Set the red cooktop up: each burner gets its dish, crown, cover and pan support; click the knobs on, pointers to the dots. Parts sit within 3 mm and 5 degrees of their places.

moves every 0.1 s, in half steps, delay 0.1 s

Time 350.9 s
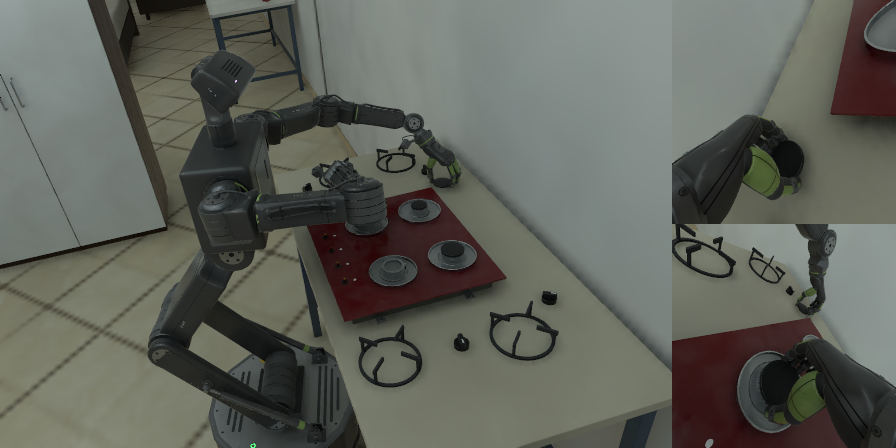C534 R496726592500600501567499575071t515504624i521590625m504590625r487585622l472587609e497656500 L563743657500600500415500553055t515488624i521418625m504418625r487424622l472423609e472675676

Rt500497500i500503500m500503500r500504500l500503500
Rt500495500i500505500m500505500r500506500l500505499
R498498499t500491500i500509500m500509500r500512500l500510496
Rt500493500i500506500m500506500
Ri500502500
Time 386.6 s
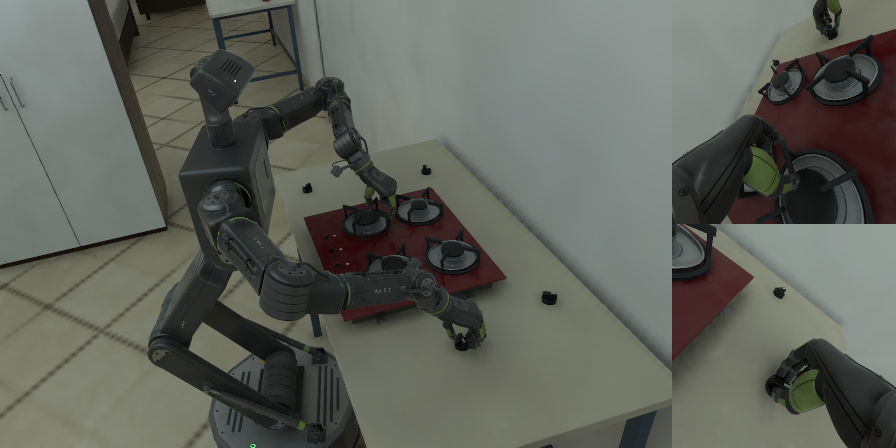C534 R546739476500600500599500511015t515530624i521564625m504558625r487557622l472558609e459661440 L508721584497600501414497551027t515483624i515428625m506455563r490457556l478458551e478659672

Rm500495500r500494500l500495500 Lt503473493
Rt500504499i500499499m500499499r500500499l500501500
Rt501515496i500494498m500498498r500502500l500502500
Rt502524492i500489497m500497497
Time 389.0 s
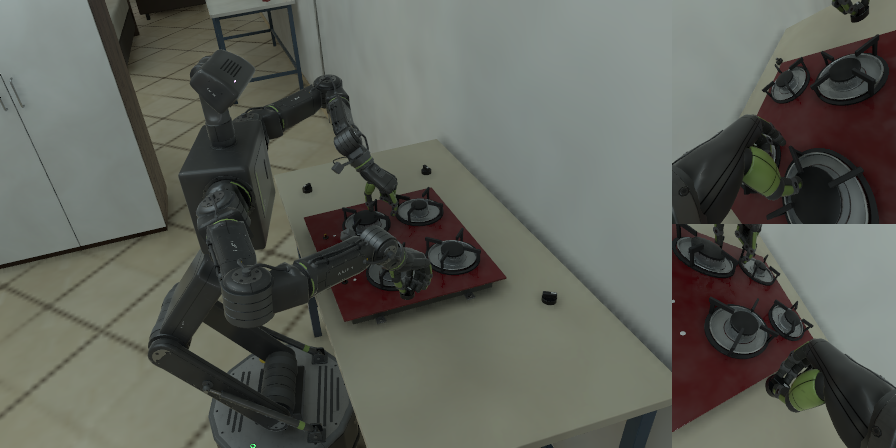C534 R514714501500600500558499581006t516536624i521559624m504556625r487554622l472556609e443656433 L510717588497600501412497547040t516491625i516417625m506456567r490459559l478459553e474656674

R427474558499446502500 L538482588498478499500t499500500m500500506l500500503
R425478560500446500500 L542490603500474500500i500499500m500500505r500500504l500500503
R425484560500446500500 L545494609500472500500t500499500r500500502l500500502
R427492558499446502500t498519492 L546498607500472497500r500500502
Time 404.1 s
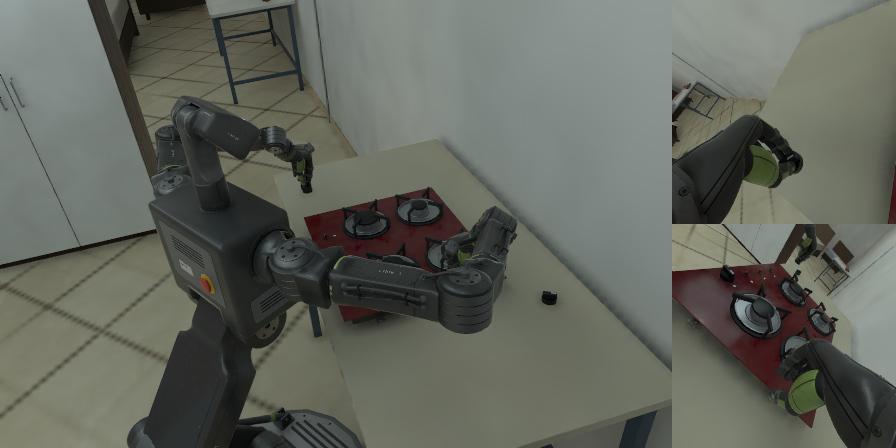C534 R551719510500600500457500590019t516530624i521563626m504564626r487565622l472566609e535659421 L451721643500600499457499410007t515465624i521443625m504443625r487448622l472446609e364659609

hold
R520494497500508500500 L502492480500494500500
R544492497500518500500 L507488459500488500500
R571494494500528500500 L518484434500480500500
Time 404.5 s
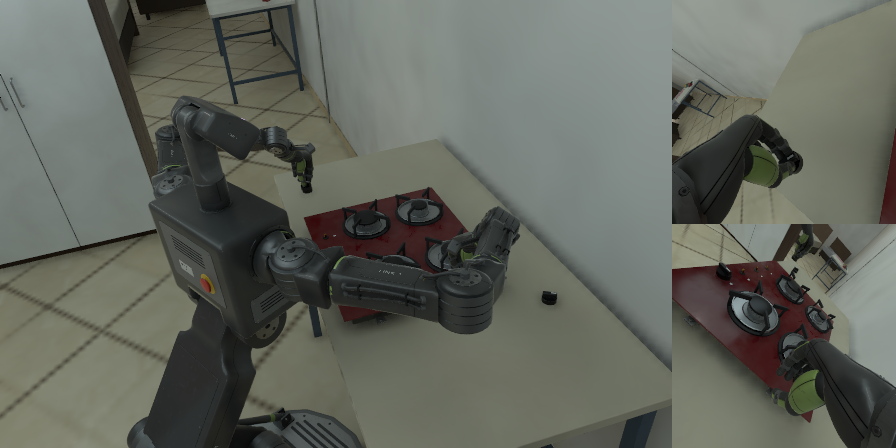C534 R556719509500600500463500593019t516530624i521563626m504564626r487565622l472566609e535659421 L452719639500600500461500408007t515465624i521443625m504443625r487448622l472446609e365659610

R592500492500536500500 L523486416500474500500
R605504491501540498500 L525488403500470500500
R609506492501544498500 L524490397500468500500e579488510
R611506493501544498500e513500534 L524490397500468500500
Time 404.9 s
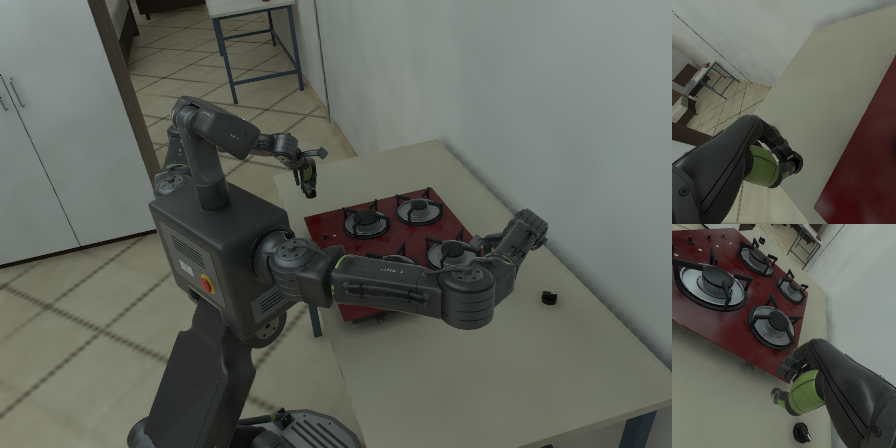C534 R577720508500600500491500600019t516530624i521563626m504564626r487565622l472566609e537660425 L457717619501600500482500402007t515465624i521443625m504443625r487448622l472446609e377657612

R609508492500544500500e514500542 L524492397499468502500
R606512492500542500500e516504550 L526494395497466500500
R596518493501540498500e516510553 L526496395497468500500e613482487
R577522496500532497500 L525500400499470502500e616462475
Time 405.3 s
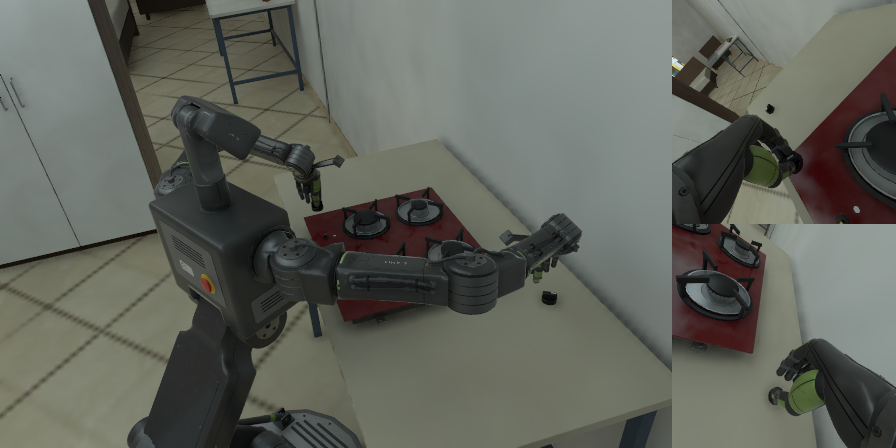C534 R600723506499600501522500598019t516530624i521563626m504564626r487565622l472566609e540660435 L463716597501600500506500400007t515465624i521443625m504443625r487448622l472446609e400655611

R552524496500522497500 L522504407500470500500e613450463
R526512499 L516510426500476500500t502485495e590460464
R504502501500504497500 L510514448499484502500e563476471
L504510473497490500500e534488483
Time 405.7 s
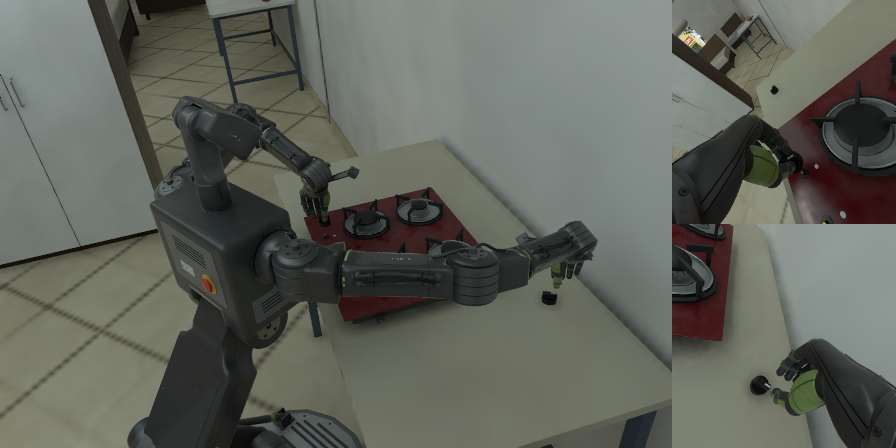C534 R608727506500600500532500595019t516530624i521563626m504564626r487565622l472566609e541662440 L467718581500600501523501403007t515465624i521443625m504443625r487448622l472446609e419647604

R494496501 L497504493498496499500
R496494499500500500500
L497498500
hold
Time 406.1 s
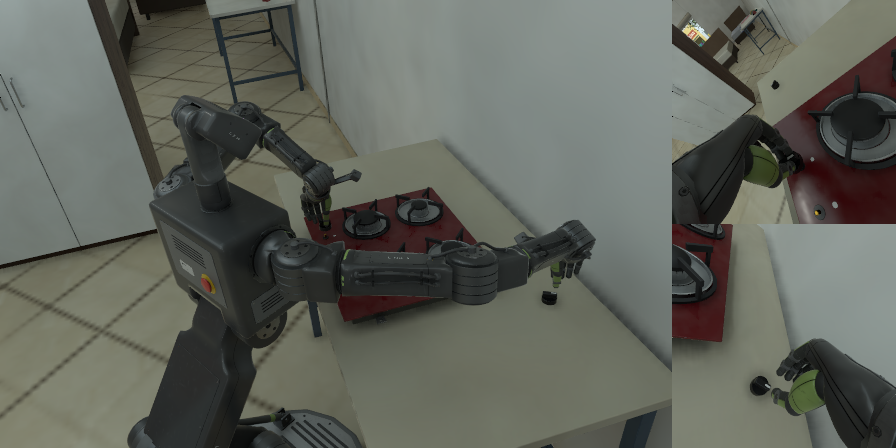C534 R608727506500600500532500595019t516530624i521563626m504564626r487565622l472566609e541662440 L467719580500600500525500403007t515465624i521443625m504443625r487448622l472446609e420646603

hold
R497498500
hold
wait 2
R496496502 L496498502
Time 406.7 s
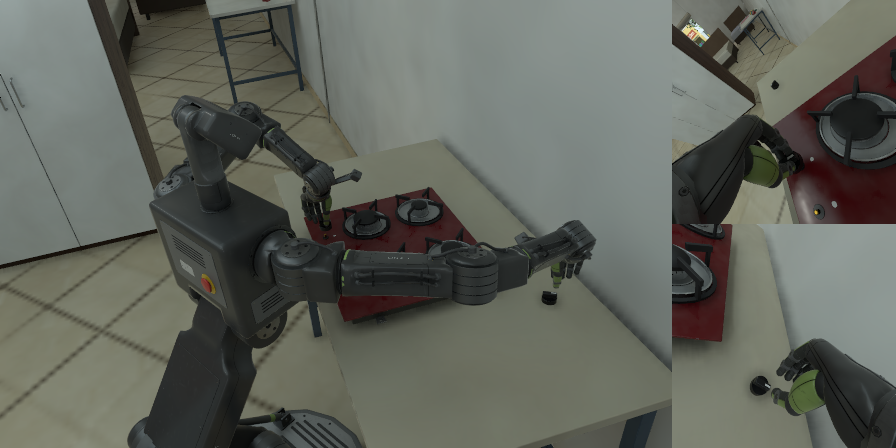C534 R608727506500600500532500595019t516530624i521563626m504564626r487565622l472566609e541662440 L467718580500600500525500403007t515465624i521443625m504443625r487448622l472446609e420646603

R494494501
R494494501
hold
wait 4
R492510504 L494512501500502503500e510496493
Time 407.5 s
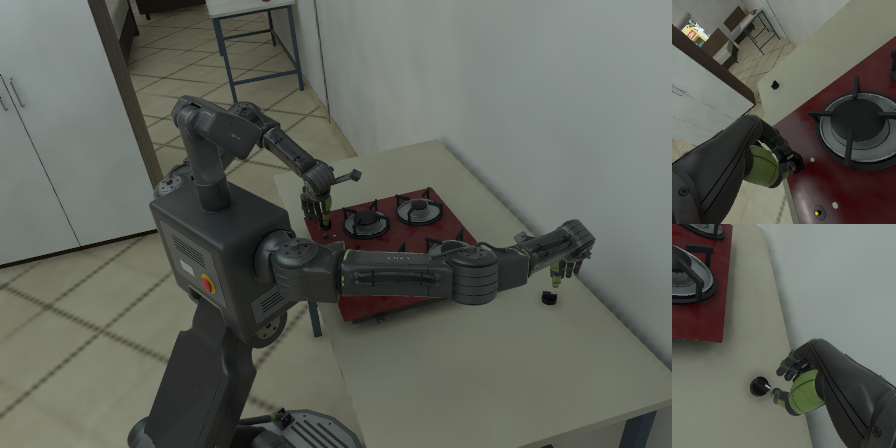C534 R608727506500600500532500595019t516530624i521563626m504564626r487565622l472566609e541662440 L467718580500600500525500403007t515465624i521443625m504443625r487448622l472446609e420646603

R488524506 L492524501502502504500e515488489
R485530507 L493522500502500504500e513492492
R487530508 L496516499
R489530505 L497512500500500500500
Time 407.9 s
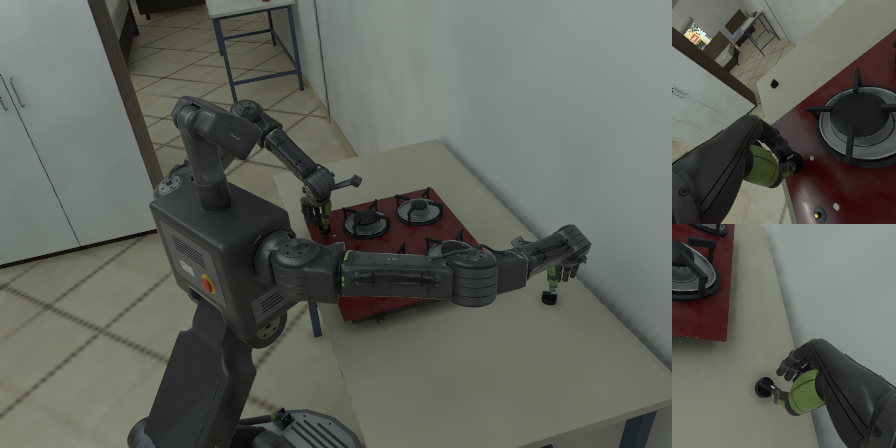C534 R606732507500600500532500595019t516530624i521563626m504564626r487565622l472566609e541665440 L466723580497600501524502403007t515465624i521443625m504443625r487448622l472446609e423645602

R493528503 L496506502
R497522500 L494504501
R498514499t499504501i500494500m500494500r500494500l500494500 L494504501
R497506500 L497506500
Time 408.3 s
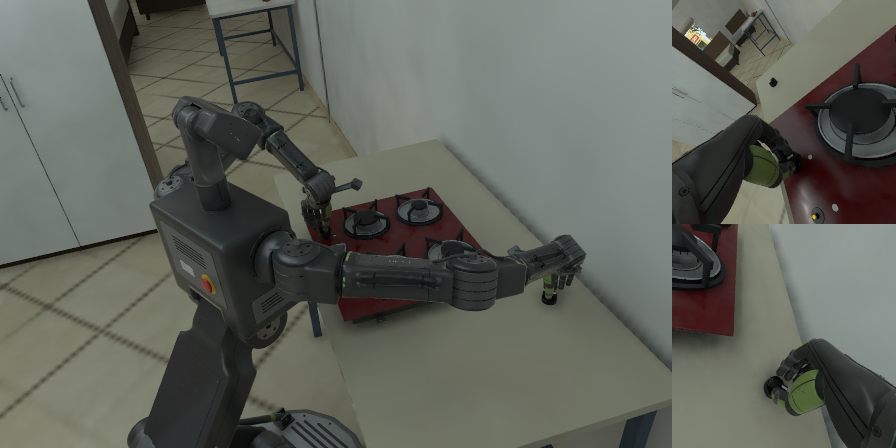C534 R605738508500600500532500595019t516530624i521563626m504564626r487564622l472566609e541667442 L466725580498600501524502403007t515465624i521443625m504443625r487448622l472446609e422646602

Rt500504500i500494500m500494500r500494500l501494500 L497506500
Rt500506500i500494500m500494500r500494500l501494500 L497506500
Rt500507500i500499500m500494500r500494500l500494500 L497506500
Rt500504499i500497499m501499499r500494500l500494500
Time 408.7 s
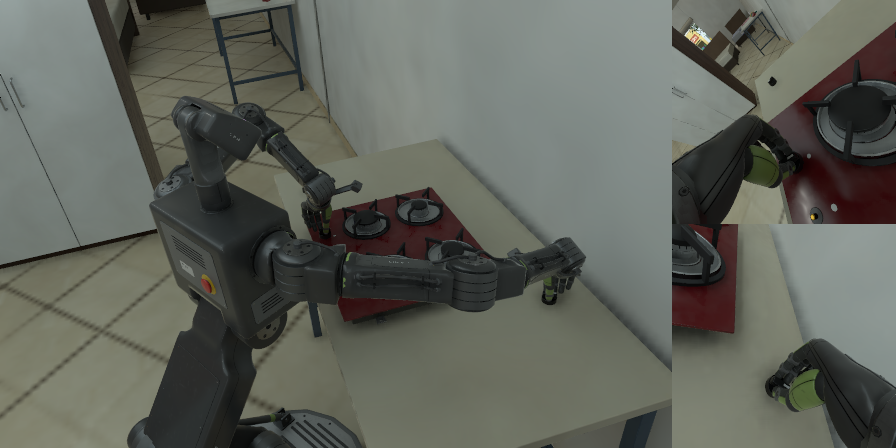C534 R605739508500600500532500595009t515533625i521557626m503557626r487556622l473558609e541668442 L466726580498600501524502403007t515465624i521443625m504443625r487448622l472446609e423647602

Rt501510496i499494497m501498498
Rt502516494i499491497m501496497
Rt502517494i499491497
Rt502517494i499490496m500494497r500498500l500499500
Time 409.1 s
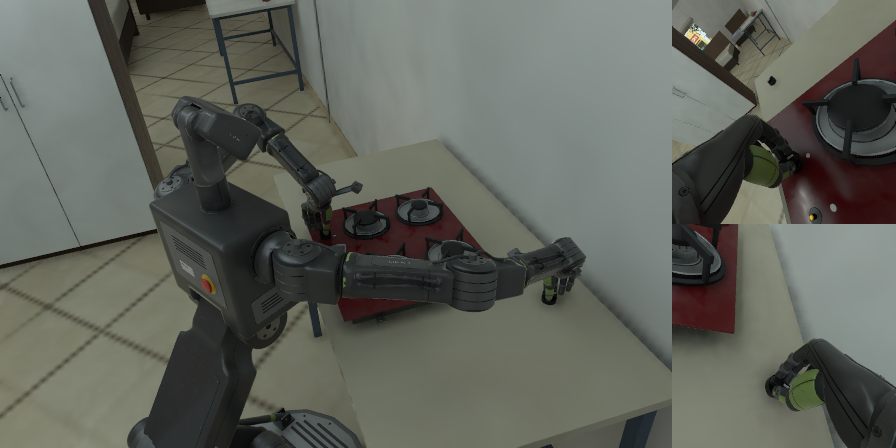C534 R605739508500600500532500595007t515535625i521557626m504557626r487551622l472553609e541668442 L466727580498600501524502403007t515465624i521443625m504443625r487448622l472446609e423647602

hold
hold
Rm500495498 L497502500
L497504500
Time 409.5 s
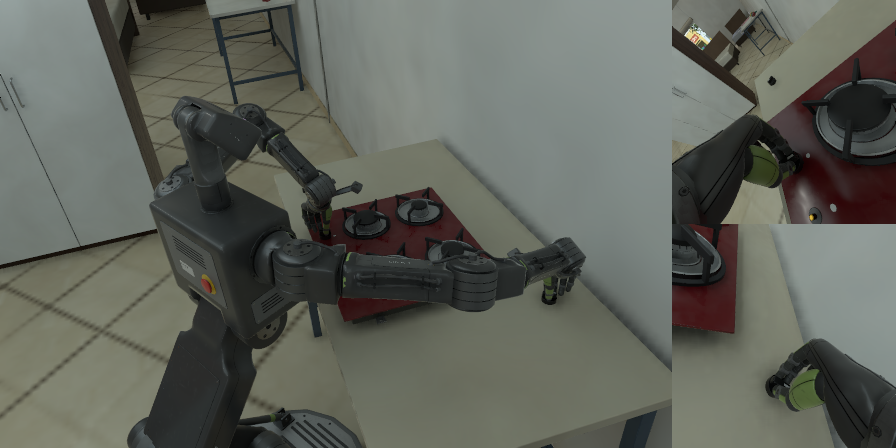C534 R605739508500600500532500595007t515535624i520557626m504557625r487550622l472552609e541668442 L466727580498600501524502403007t515465624i521443625m504443625r487448622l472446609e423647602

L497508500
R497496500 L497512500
L497516500
L497520500
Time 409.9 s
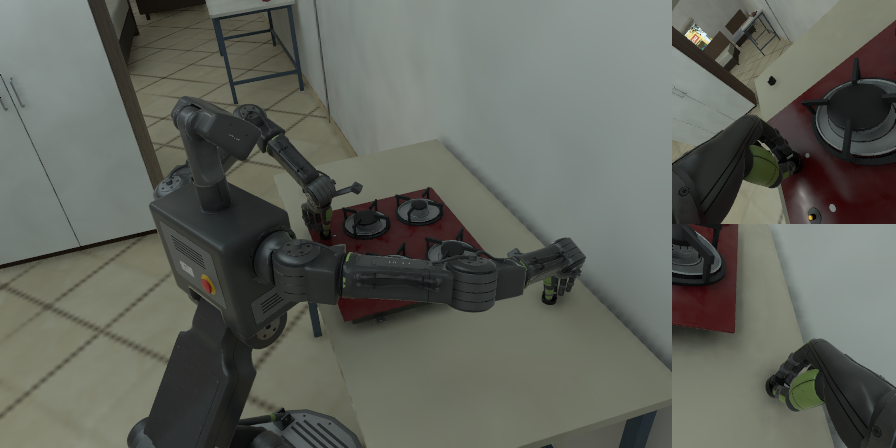C534 R605739507500600500532500595007t515535624i520557626m504557626r487550622l472552609e541668442 L466727580498600502524502403007t515465624i521444625m504444625r487448622l472446609e423648602

L497522500m500504499
L496524502
Rt501516495 L496524502
hold
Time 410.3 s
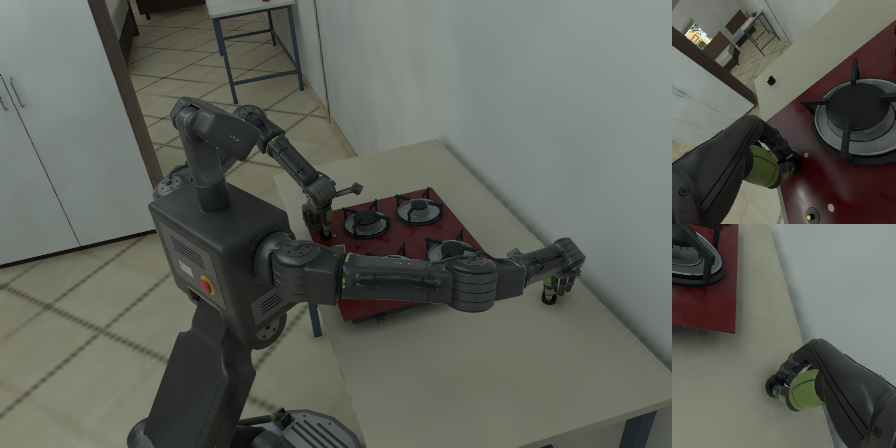C534 R605739507500600500532500595007t515535624i520557626m504557626r487550622l472552609e542668442 L466727580498600502524502403007t515465624i520444625m504443625r487448622l472446609e423648602

hold
L494516501
L494508501
L496502502
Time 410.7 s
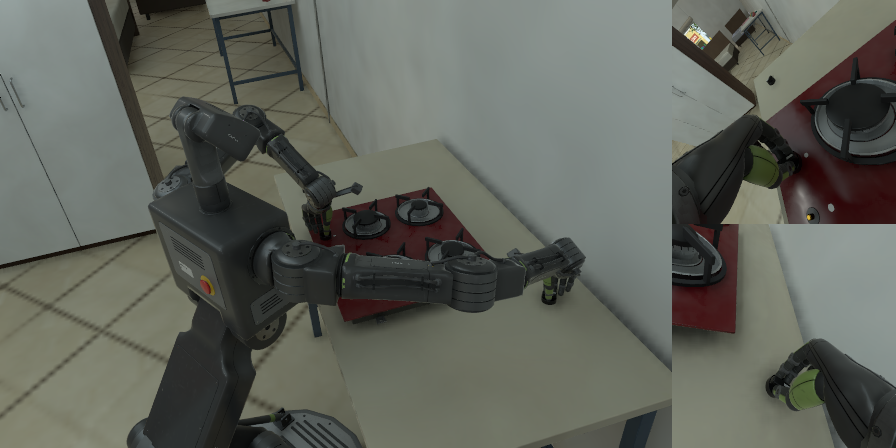C534 R605739508500600500532500595007t515535625i520557626m504557626r487550622l472552609e542668442 L466727580498600501524502403007t515465624i520443625m504443625r487448622l472446609e423648602

L496498502
L497496500
L497496500
hold
